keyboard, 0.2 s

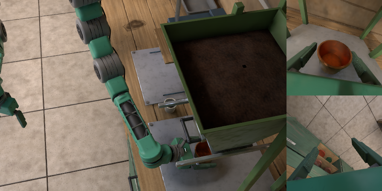R -497 1054 639, 0 100 0, -96 0 28, 104. L 269 1131 548, 92 33 21, 22 0 -98, 104. Base. Camera 1177, 1 81 59, 100 -1 0

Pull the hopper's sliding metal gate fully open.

L> a37 r16 s8 k1 q1 l1
